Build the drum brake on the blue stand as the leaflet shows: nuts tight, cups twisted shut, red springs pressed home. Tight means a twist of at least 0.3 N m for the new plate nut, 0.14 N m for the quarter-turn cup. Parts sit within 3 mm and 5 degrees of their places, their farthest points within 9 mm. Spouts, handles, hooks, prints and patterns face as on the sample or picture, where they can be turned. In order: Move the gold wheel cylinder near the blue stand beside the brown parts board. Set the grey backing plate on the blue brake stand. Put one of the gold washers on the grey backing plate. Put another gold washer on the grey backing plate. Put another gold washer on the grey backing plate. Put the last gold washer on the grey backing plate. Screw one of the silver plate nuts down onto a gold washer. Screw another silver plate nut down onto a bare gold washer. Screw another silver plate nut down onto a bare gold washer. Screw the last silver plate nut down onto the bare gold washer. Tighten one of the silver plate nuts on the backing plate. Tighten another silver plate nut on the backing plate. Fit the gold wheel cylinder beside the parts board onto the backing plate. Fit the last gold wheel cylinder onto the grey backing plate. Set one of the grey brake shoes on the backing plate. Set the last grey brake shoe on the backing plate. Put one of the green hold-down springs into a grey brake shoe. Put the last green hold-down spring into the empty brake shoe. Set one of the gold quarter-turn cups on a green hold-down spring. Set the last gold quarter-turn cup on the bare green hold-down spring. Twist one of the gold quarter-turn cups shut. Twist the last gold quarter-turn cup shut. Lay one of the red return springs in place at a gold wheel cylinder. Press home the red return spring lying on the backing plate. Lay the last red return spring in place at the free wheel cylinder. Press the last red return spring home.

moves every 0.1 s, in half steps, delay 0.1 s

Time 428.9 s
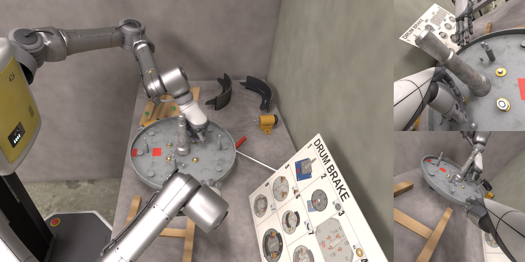C541 R505682366500600501511499599040t531605601i529655605m505667609r481656605e434651296 L497674446500599514429490570006t517466620i519436621m507452568r489453560e433615532

L491418541500498497500i500498500
Rm499498502 L484426566500496497500t499502501i499496501m500501504r500502504
L478452595500492497500t499503502i499496502m500501506r500501505
Rm499498503 L473480613500492497500i499496502m500500506r500501506
L472504624500492497500t500502501m500500507r500501506
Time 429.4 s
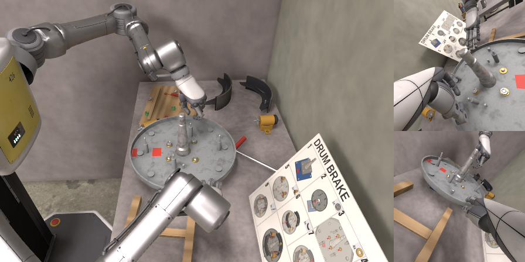C541 R505683366500600501511499599040t531605601i529655605m505666609r481656605e434652296 L494660461502599515426491567010t517468622i518431623m507453573r489455564e420604545

Rm500498503 L470514626500492497500m500500506r500501505
Rm500497503 L470520626502490496500i500499500m500500502r500501504
L471522623501490494500m500500502r500501502e411472540
L472526622501492494500m500500502
Rm500498502 L472528622502492496500
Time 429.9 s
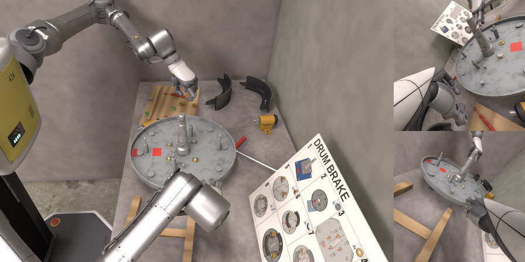C541 R505682367500600501511499599039t531605601i529655605m505666609r481656605e434652296 L486665497506599515421495561012t516469622i518429623m507453579r489456571e395597558

L473532619502492496500
L473538619500492497500
L473542619502490496500
L473544616502490496500
Rm500497503 L472544614501492494500
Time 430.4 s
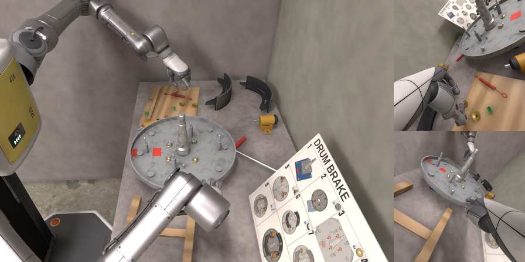C541 R505682367500600501511499599039t531605601i529655605m505666609r481656605e434652296 L480674525507598517417497555012t516469622i518429623m507453580r489457571e378593561

L472544614501492494500
L473542606502492496500
Rm500497504 L478540592502494496500
L486536562
L492532530502498499500
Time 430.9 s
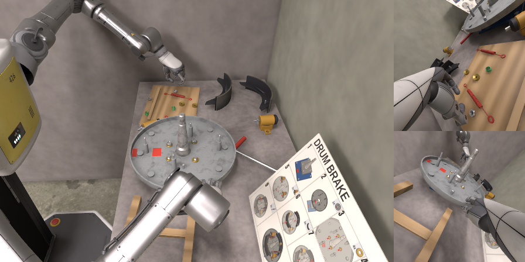C541 R505682367500600501511499599039t531605601i529655605m504666610r481656605e434652296 L474686552510598517413500550012t516469622i518429623m507453580r489457571e372592562

L496520508
hold
hold
hold
hold
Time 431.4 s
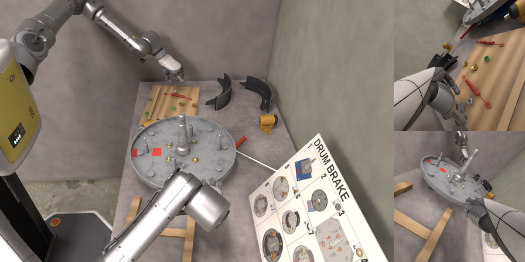C541 R505682367500600501511499599039t531605601i529655605m505666610r481656605e434652296 L474689554510598518413500549012t516469622i518429623m507453580r489457571e373593562

hold
hold
hold
L499496496
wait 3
L499514496500498500500
L501530494
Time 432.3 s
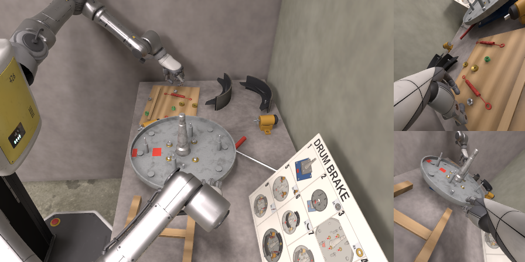C541 R505682367500600501511499599039t531605601i529655605m505666610r481656605e434652296 L474689554510598518413500549012t516469622i518429623m507453580r489457571e373594562

L499538496
L500534497
L499530498
L499524498
L496514498
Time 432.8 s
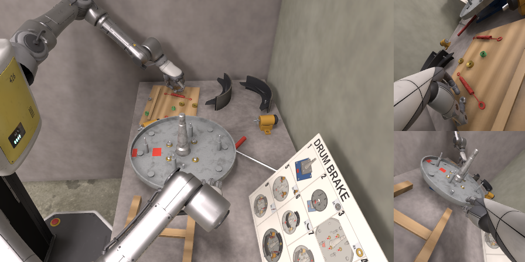C541 R505682367500600501511499599039t531605601i529655605m505666610r481656605e434652296 L474698553510598518413500549012t516469622i518429623m507453580r489457571e375600563

L496504498
Rm501496503 Li500500501
Lt500499500
Lt501495500i501504501
Rm501495505
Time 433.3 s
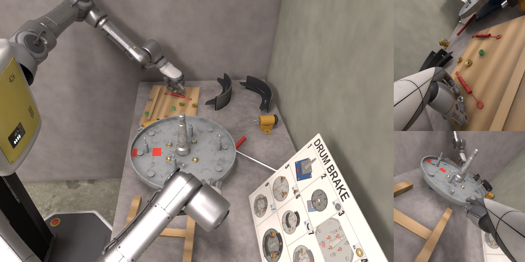C541 R505682367500600501511499599039t531605601i529655605m505665609r481656605e434652296 L474699553511598518413501549011t517468622i518429623m507453580r489457571e375600563

Rm500496505 Lt501495500
Lt501495500i500505500
hold
Lt500499500i499500500
Lt500498499i500503499m500500499r500500499
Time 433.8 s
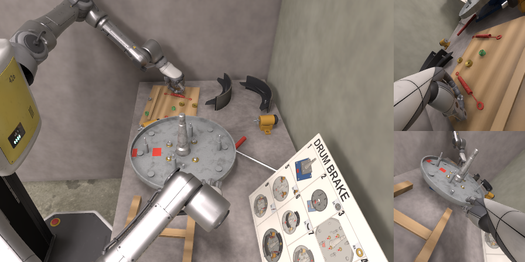C541 R505682367500600501511499599039t531605601i529655605m505665610r481656605e434652296 L474699553511598518413501549004t518463622i518431623m507453580r489457571e375600563

Rm500496505 Lt500495498i501506498m500500497r500500497
Lt500493497i501508497m500500496r500500497
Lt500493498r500500497
Lt500493498i501507498m500500497r500500497
Lt500494498m500500497r500500497
Rm500497504 Lt500494498m500500497r500500497
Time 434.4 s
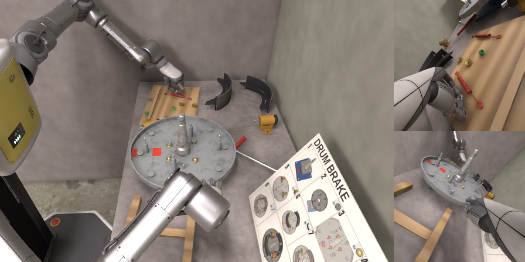C541 R505682367500600501511499599039t531605601i529655605m505665610r481656605e434652296 L474699553510598518413501549003t518462622i518433623m507453574r489456565e375600563

Lt500494498m500500497r500499497
L497500500
Rm500495505 L499482496501502502500t500494498m500500497r500499497e506484498
L505462489501506502500t500494498m500500497r500499498e508472497
L520444466502516499500t500494498r500499498e516472495
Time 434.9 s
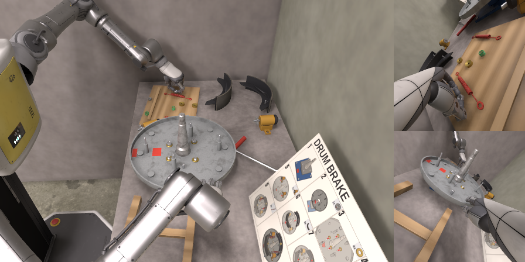C541 R505682367500600501511499599039t531605601i529655605m505665611r481656605e434652296 L475696553510598518414500550003t518462622i518433623m507453570r489455561e376597562

Rm500497502 L533438439500528500500t500496499i501504499m500499498r500498499
L545432415500542500500t499498500i500502500m500499500r500499500
Rm500498502 L553432402500548500500t499498499i500503499m500500501r500500502
L556432397500550500500t500496499i501504498m500500502
L556434397501552502500t500495499i501505498m500500501r500500501
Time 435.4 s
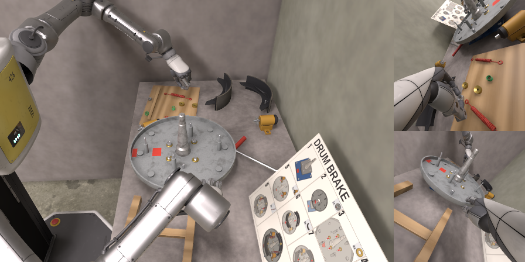C541 R505682367500600501511499599039t531605601i529655605m505666609r481656605e434652296 L487680532516598514436500577004t518462622i518433623m507452570r489454562e385595560

Rm500496505 L556432397498552501500t500494498i501505498m500499499r500500499
L556432397498550501500t500494498i501506498
L551434396500552500500t500493497i501507497r500500498e589514465
L546436393500554500500t500493497m500500499e597510457
Rm500497504 L538438389500554500500t500492497i501507497e594510452
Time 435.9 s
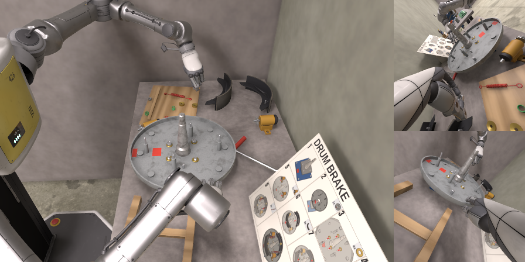C541 R505682367500600501511499599039t531605601i529655605m505666610r481656605e434652296 L501664506521598505478500598003t518462622i518433623m507451569r489454560e406598553

L529440387500554500500t500493498e596508445
L520440384500554500500t500493498e593506440
Rm500498502 L513442382498554501500t500493498r500499500e588500434
Rm500497503 L505446380500554500500t500493498
Rm500498502 L496450379500554500500t500493498
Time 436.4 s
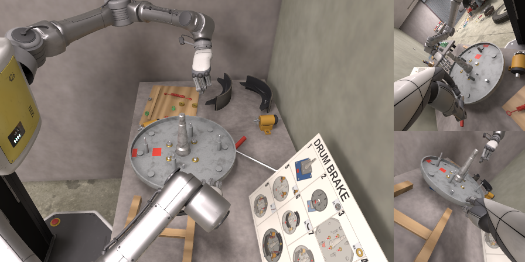C541 R505683367500600501511499599040t531605601i529655605m505666609r481656605e434652296 L506649475520598494527500596003t518462622i518433623m507451568r489453560e427598538

Rm500496503 L489452379500554500500t500493498
Rm500496504 L484456376500556500500t500493498e574488412
L480466374501556502500t500492498
Rm500495505 L477480373501556502500t500492497
Rm500496505 L478504385500550500500t500493497
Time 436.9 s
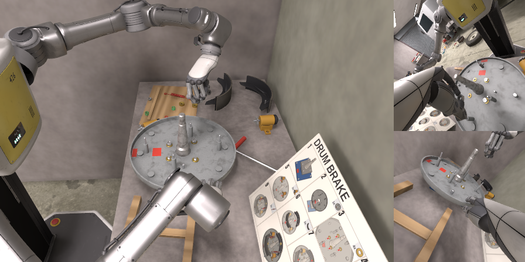C541 R505682366500600501511499599039t531605601i529655605m505666610r481656605e434652296 L502640440514598485573500568003t518462622i518433623m507451568r489453560e446597516

L482528400500544500500t499493497e549518408
Rm500495505e505498506 L485552425498534501500t499493498
Rm500495505 L486568443498526501500t499493498e526536441
L490582463500518500500t499493498
Rm500495506 L495578476499512498500t499493497i501506498
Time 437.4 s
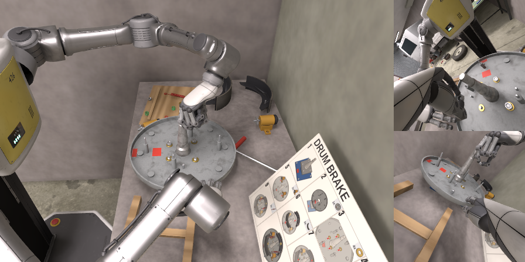C541 R505683366500600501511499599039t531605601i529655605m505665610r481656605e434652296 L499653424510598482587500549003t518462622i518433623m507451568r489453560e454604499

Rm500495506 L493586487t499494498
L496584495t499495498i501505499
Rm500496505 L497570500t499496499i501504499m500500501r500501501e502538486
L498550501t499497499m500501502r500501502
L498524501500500497500t499496498
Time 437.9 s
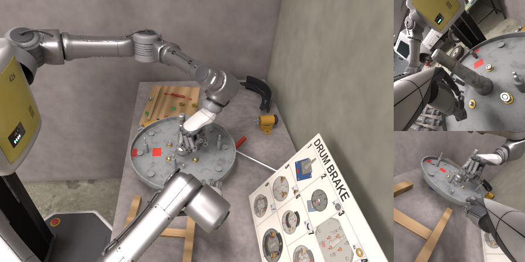C541 R505682366500600501511499599039t531605601i529655605m505666610r481656605e433652296 L499673422509598481589501546004t518462622i519433624m507452569r489454562e454615497

Rm499497504 L497508502t499497499i500503499m500500502r500501502
Rm499496504 Lt499496499m500500502
Rm500494505 Lt499496499
Rm500494506 Lt499496499r500500501
Rm500496504 Lt499496499
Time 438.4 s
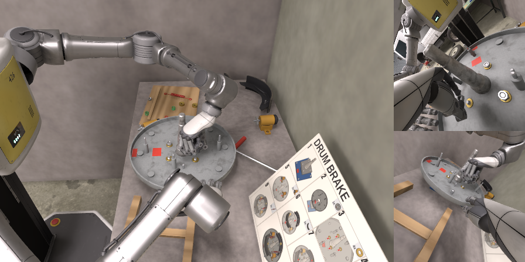C541 R505682366500600502511498599039t531605601i529655605m505665610r481656605e434652296 L499674422510598482589500546004t518462622i518433624m507452572r489455563e454616497

R498500501 Lt499496499
Lt499496499
Lt499496499m500500501
Lt499496498
Rm500497504 L497498502t499496498
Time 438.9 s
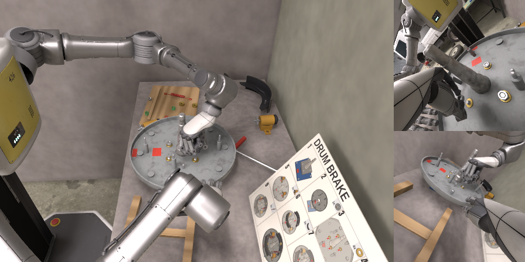C541 R505682366500600501511499599039t531605601i529655605m505665610r481656605e434652296 L499674422510598482589500546004t517462623i518433624m507452572r489455564e454616497

L496498505t499496498
Lt499497499
Rm500497503 Lt499497499
L498500501t499497499
Lt499497499
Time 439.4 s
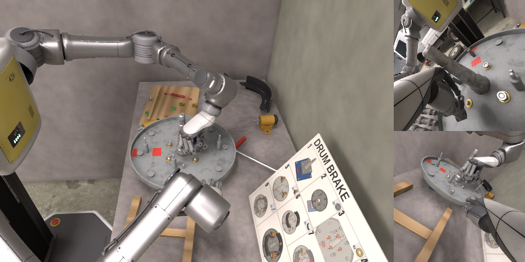C541 R505682366500600501511499599039t531605601i529655605m505666610r481656605e434652296 L499674422510598482589500546004t518462622i518433624m507452572r489455564e454616497

L500506500t499497499
L502516499t499496499
L503522498t499496499
L502520499t499497499
L500516500t499497499
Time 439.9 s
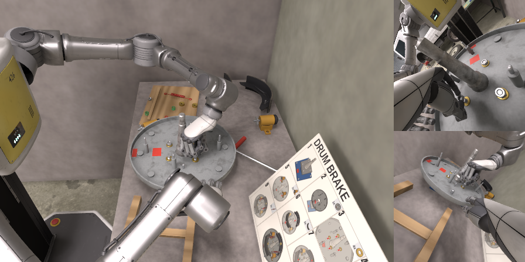C541 R505682366500600501511499599039t531605601i529655605m505666610r481656605e434652296 L499678422510598482589500546004t518462622i518433624m507452572r489455564e454618496

L498514501t499497499
L498512501500500500500t499498499i500502499
Lt500499500i500500501
L495502506512500506500t500501500i500499500
L491498511531500515500i500499500
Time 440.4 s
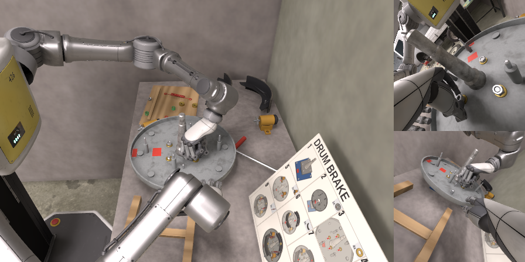C541 R505682366500600501511499599039t531605601i529655605m505666610r481656605e434652296 L499681422508598484589500546005t517463622i518432624m507452572r489455564e454619494

L484496512535500517500t500501500i500499500
L475496506521500512500i500499500e508486474
Rm500496504 L481496491i500500499e504492485
L504498468i500501500e510498453
L523498464
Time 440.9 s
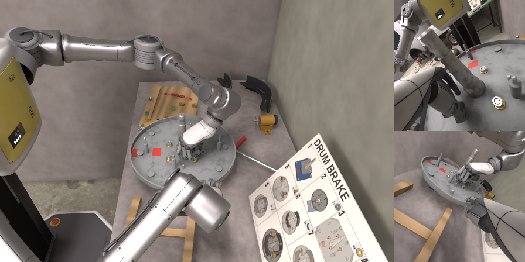C541 R505682367500600501511499599039t531605601i529655605m504664611r481656605e434652296 L497680422499600500588501547011t516470623i518432624m507452572r489455564e457616486

Rm501497504 L535498480t501496499
Rm501497504 L522498514t501494499i500501500
Rm500497504 L497498544t500499500m500500502r500501502
L473498544t500501500m500501503r500501503
L460500524t500502500
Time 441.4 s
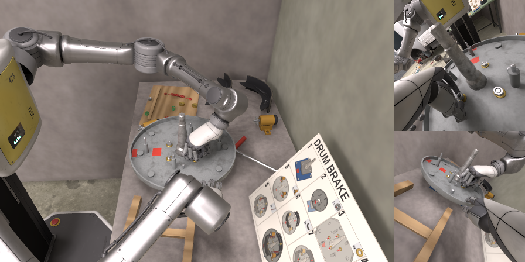C541 R505683366500600501511499599040t531605601i529655605m505666610r481656605e434652296 L499680425500600500589500546007t517464622i518430625m507453574r489456566e457616486

Rm500496504 L471498484i501504499
Rm500497503 L499500454i500501500m500500502r500500503e509498454
Rm500497503 L524500458m500500502r500501503
L535498480m500500502
Rm500497503 L523498518t501495499m500500502
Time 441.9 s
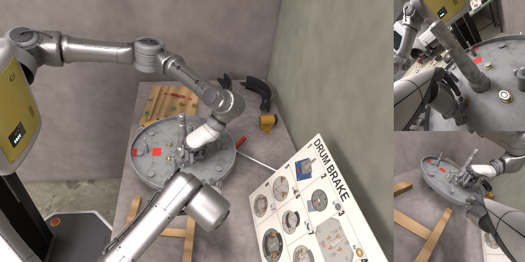C541 R506682366500600502511498599039t531605601i529655605m505666610r481656605e434652296 L500681420499600500589501546008t517467623i518433624m507453577r489457569e458616480

L497498547t500499500m500500502r500500501
L471498546m500499502
L460500524i501505498r500500501
L473498483m500500501
L499500454
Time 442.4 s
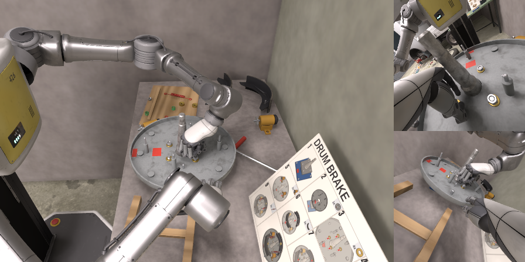C541 R505682367500600501511499599039t531605601i529655605m504665610r481656605e434652296 L496681425500600500589500546007t517466623i518432624m507453579r489457571e456617489

Rm500497504 L524498458e512494435
L533498481t501496499
L523498518t501495499
Rm500496504 L495500548t500499499r500500501
Rm500496504 L471500546
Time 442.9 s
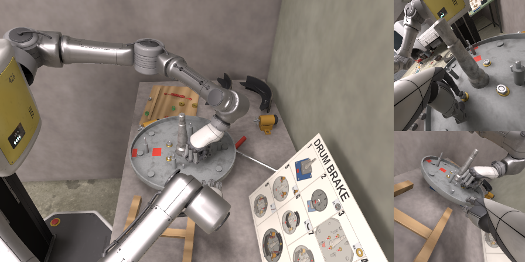C541 R505683366500600502511499599040t531605601i529655605m505666609r481656605e434652296 L501681423499600500589501546008t517465622i517428625m507453580r489457571e457616483

L462500523
Rm500496504 L473498483
L499498454
L524498458
Rm500496504 L533498481
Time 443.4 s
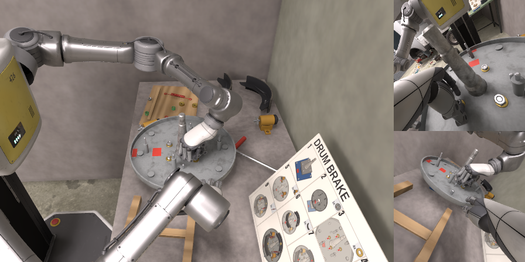C541 R506682367500600501511499599039t531605601i529655605m505665610r481656605e434652296 L499681420499600500589501546009t517468622i518433624m507453580r489457572e457617483

L521498519t501495500e505494479
Rm500496505 L497498547500500497500t500499500e497496530
Rm500495506 L473498544e490498554
L459500522e493506542
Rm500496505 L471500484i501504499e502506499
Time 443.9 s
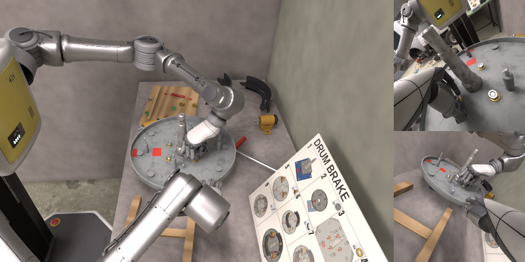C541 R505682367500600501511499599039t531605601i529655605m505665611r481656605e434652296 L496681426500600500589500546007t517466622i518432624m507453580r489457572e456616489

L500500456i500501500e509504454
L525500460e514504431
Rm500497503 L535498480e510500439
Rm500498502 L523498518t501496500
L495498548
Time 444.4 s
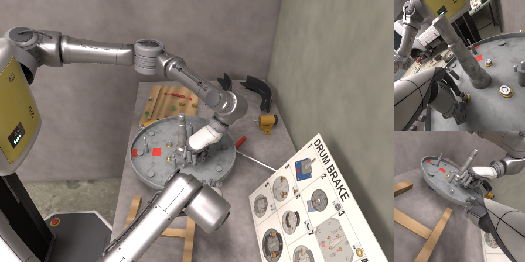C541 R505683366500600502511498599040t531605601i529655605m505666609r481656605e434652296 L502681421500600500589500546008t517466622i518430625m507453580r489457572e458616480

Rm500496504 L471498546
L460500524i501505498
L471498484t500501500
L499500454
L524498458
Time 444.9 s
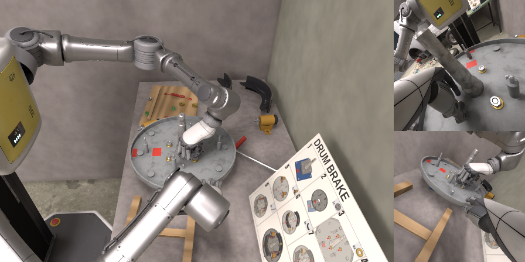C541 R505682367500600501511499599039t531605601i529655605m505665611r481656605e434652296 L498681421500600500588500547011t516471623i518433624m507453580r489457572e456617486

L535498480t501496499e511494437
L523498518t501495499
L498498548t500499499
L471500546
Rm499496505 L460500524
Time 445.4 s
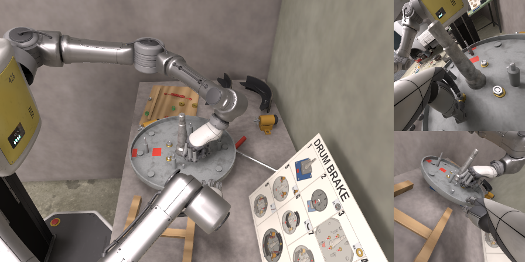C541 R505683366500600501511499599039t531605601i529655605m505666609r481656605e434652296 L499681425500600500589500546008t517466622i518430624m507453580r489457572e457616487

L471498484
Rm500497504 L499498454
L524500458
L534498483t501496500
Rm500498502 L529498506t501495500
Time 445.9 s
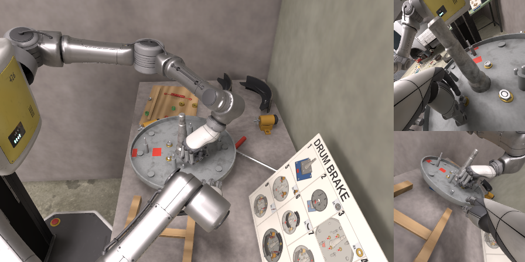C541 R505682366500600502511498599039t531605601i529655605m505666610r481656605e434652296 L500681420500600500589500546008t517467622i518433624m507453580r489457572e458617480

Rm500498502 Lt500499500
hold
Rm500497504
hold
Rm500497503
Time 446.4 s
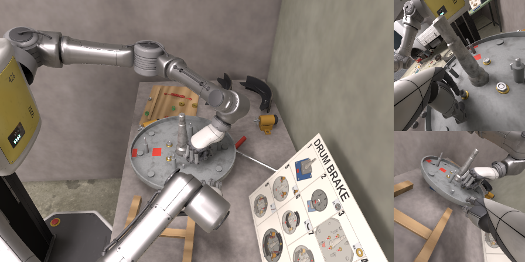C541 R505682366500600501511499599040t531605601i529655605m505666610r481656605e434652296 L502681420500600500589500546007t517466622i518431624m507453580r489457572e458617479

Rm500495505
Rm500496504 L493498517i500503499e502494506
Rm500497503 L481498541
L467498544
L459500522i501508498
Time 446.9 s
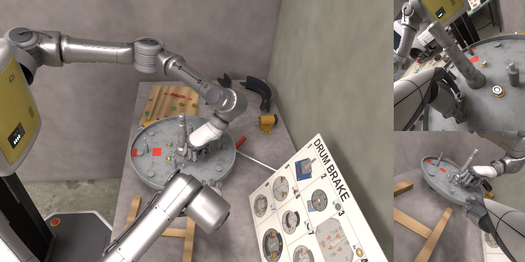C541 R505683366500600501511499599040t531605601i529655605m505666609r481656605e434652296 L499681425501600500589499546008t517466622i518431624m507453580r489457572e457616487

Rm500496504 L473498483
L499498454i500500501
Rm500497503 L524498458i500498500
Rm500496504 L533498481
L523498518t501495499
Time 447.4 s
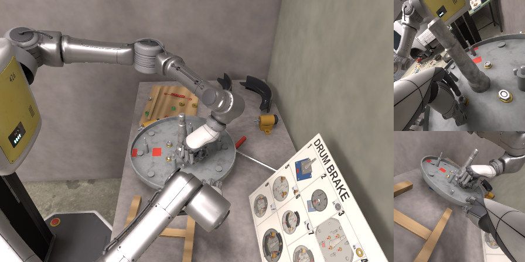C541 R506683366500600501511499599039t531605601i529655605m505665610r481656605e434652296 L500681420500600500589500546008t517467622i519433623m507453580r489457572e458617481

L497498547t500499500e495494531
Rm500496505 L471500546i500501500
L459500522
Rm500495506 L471498484i500504499
Rm500497504 L499498454i500501500
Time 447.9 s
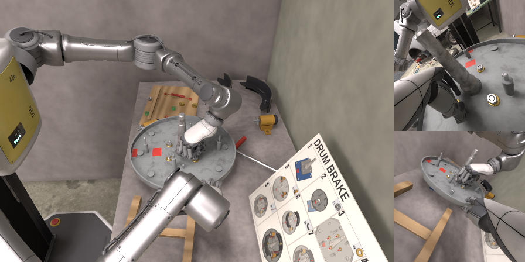C541 R505682367500600501511499599039t531605601i529655605m504665611r481656605e434652296 L496681425501600500589500546007t517466622i518432624m507453580r489457572e456616489

L525500460
L534498483t501496499
Rm500498503 L523498518t501495499
Rm500498502 L497498547t500499500e497498527
Rm499495505 L471500546e494496549
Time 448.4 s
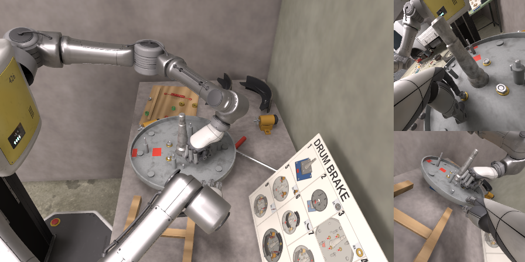C541 R505683366500600502511498599040t531605601i529655605m505667610r481656605e434652296 L501681423500600500589500546009t517466622i517428625m507453580r489457572e457616483

L460500524i501505498
Rm500497503 L471498484
Rm500497503 L499498454
L524500458
Rm500498502 L533498481t501496499
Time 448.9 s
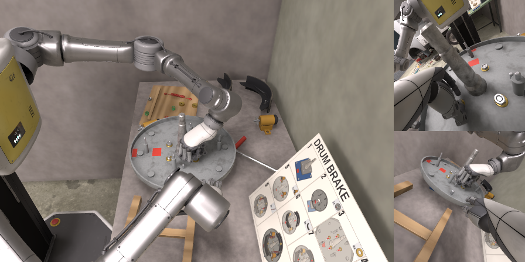C541 R505682367500600501511499599039t531605601i529655605m504665610r481656605e434652296 L498681420500600500589500546010t516469623i518433623m507453580r489457572e457616483

L523498518t501495498
Rm500497503 L498498548t500499499
L471500546
L460500524e493498542
Rm500496505 L471500484
